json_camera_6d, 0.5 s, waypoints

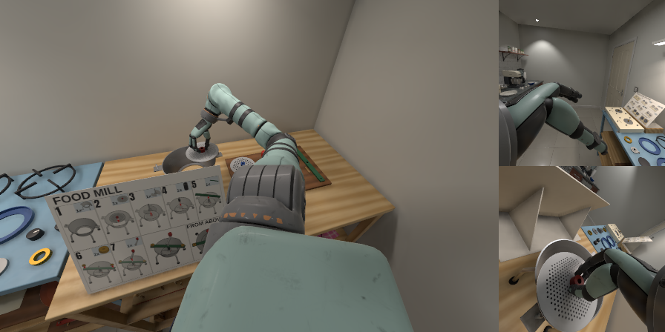R -183 -67 691, -3 73 68, -82 37 -44, 15, tips 13 25 104, 18 53 105, 3 52 105. L -420 201 -172, -62 -2 78, 77 -17 61, 81, tips 13 10 103, 18 -89 104, 3 -89 105. Base. Head -80 43. Camera 626, 3 -72 -69
{"right": {"position": [-0.183, -0.067, 0.691], "rotation": [0.575, 0.570, -0.586, -0.817, 0.372, -0.440], "gripper": 0.015, "thumb": [0.013, 0.025, 0.104], "index": [0.018, 0.053, 0.105], "middle": [0.003, 0.052, 0.105]}, "left": {"position": [-0.420, 0.201, -0.172], "rotation": [-0.120, -0.985, -0.122, 0.773, -0.169, 0.611], "gripper": 0.081, "thumb": [0.013, 0.010, 0.103], "index": [0.018, -0.089, 0.104], "middle": [0.003, -0.089, 0.105]}, "base": [0.000, 0.000, 0.000], "head": [-1.397, 0.754]}

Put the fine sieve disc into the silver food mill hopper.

{"right": {"position": [-0.238, -0.033, 0.694], "rotation": [0.723, 0.485, -0.492, -0.690, 0.475, -0.546], "gripper": 0.001, "thumb": [0.014, 0.032, 0.103], "index": [0.018, 0.049, 0.104], "middle": [0.004, 0.049, 0.105]}, "left": {"position": [-0.422, 0.201, -0.172], "rotation": [-0.122, -0.985, -0.124, 0.774, -0.173, 0.609], "gripper": 0.081, "thumb": [0.013, 0.010, 0.103], "index": [0.018, -0.089, 0.104], "middle": [0.003, -0.089, 0.105]}, "base": [0.000, 0.000, 0.000], "head": [-1.386, 0.756]}
